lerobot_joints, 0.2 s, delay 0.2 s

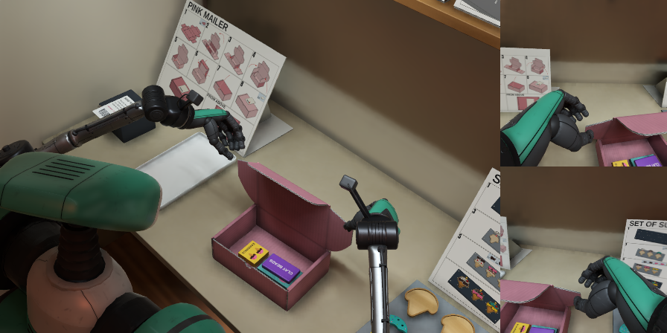R joints 63 59 -41 108 69 -60 63, 594 -175 227, 9 61 -79, 99 -17 -1, 25, tips 15 27 124, 21 67 125, 4 67 126, -13 68 122, -28 69 109. L joints 60 56 -37 109 66 -62 63, 593 166 223, 10 -61 -79, -99 -17 1, 26, tips 15 -27 124, 21 -67 125, 4 -67 125, -13 -68 122, -27 -70 109. Torso joints 195. Base. Camera -252 -645 1250, 55 49 -68, 67 -74 0
{"right_j1.pos": 63.3, "right_j2.pos": 58.6, "right_j3.pos": -40.8, "right_j4.pos": 108.0, "right_j5.pos": 68.7, "right_j6.pos": -60.2, "right_j7.pos": 62.5, "right_grip.pos": 26, "right_thumb_x.pos": 14.8, "right_thumb_y.pos": 26.7, "right_thumb_z.pos": 124.1, "right_index_x.pos": 21.2, "right_index_y.pos": 66.8, "right_index_z.pos": 125.1, "right_middle_x.pos": 3.5, "right_middle_y.pos": 67.1, "right_middle_z.pos": 125.6, "right_ring_x.pos": -12.8, "right_ring_y.pos": 68.1, "right_ring_z.pos": 121.8, "right_little_x.pos": -27.9, "right_little_y.pos": 69.3, "right_little_z.pos": 109.4, "left_j1.pos": 60.1, "left_j2.pos": 55.7, "left_j3.pos": -37.2, "left_j4.pos": 108.7, "left_j5.pos": 65.6, "left_j6.pos": -62.4, "left_j7.pos": 62.9, "left_grip.pos": 27, "left_thumb_x.pos": 14.7, "left_thumb_y.pos": -26.5, "left_thumb_z.pos": 124.3, "left_index_x.pos": 21.1, "left_index_y.pos": -67.2, "left_index_z.pos": 125.3, "left_middle_x.pos": 3.6, "left_middle_y.pos": -67.4, "left_middle_z.pos": 124.9, "left_ring_x.pos": -13.0, "left_ring_y.pos": -68.1, "left_ring_z.pos": 122.0, "left_little_x.pos": -27.4, "left_little_y.pos": -69.6, "left_little_z.pos": 109.0, "t1.pos": 195.5, "forward.pos": 0.0, "left.pos": 0.0, "turn_left.pos": 0.0}

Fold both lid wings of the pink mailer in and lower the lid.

{"right_j1.pos": 63.4, "right_j2.pos": 57.5, "right_j3.pos": -41.3, "right_j4.pos": 107.0, "right_j5.pos": 67.8, "right_j6.pos": -59.9, "right_j7.pos": 62.3, "right_grip.pos": 26, "right_thumb_x.pos": 15.0, "right_thumb_y.pos": 27.2, "right_thumb_z.pos": 124.2, "right_index_x.pos": 21.2, "right_index_y.pos": 66.8, "right_index_z.pos": 125.1, "right_middle_x.pos": 3.5, "right_middle_y.pos": 67.2, "right_middle_z.pos": 125.6, "right_ring_x.pos": -12.7, "right_ring_y.pos": 67.9, "right_ring_z.pos": 121.1, "right_little_x.pos": -27.9, "right_little_y.pos": 69.5, "right_little_z.pos": 109.5, "left_j1.pos": 60.1, "left_j2.pos": 55.1, "left_j3.pos": -37.5, "left_j4.pos": 108.0, "left_j5.pos": 64.9, "left_j6.pos": -62.2, "left_j7.pos": 62.8, "left_grip.pos": 27, "left_thumb_x.pos": 14.8, "left_thumb_y.pos": -26.7, "left_thumb_z.pos": 124.3, "left_index_x.pos": 21.1, "left_index_y.pos": -67.9, "left_index_z.pos": 125.3, "left_middle_x.pos": 3.6, "left_middle_y.pos": -67.5, "left_middle_z.pos": 124.8, "left_ring_x.pos": -13.0, "left_ring_y.pos": -68.2, "left_ring_z.pos": 122.0, "left_little_x.pos": -27.5, "left_little_y.pos": -69.8, "left_little_z.pos": 109.0, "t1.pos": 195.5, "forward.pos": 0.1, "left.pos": -0.1, "turn_left.pos": 0.0}
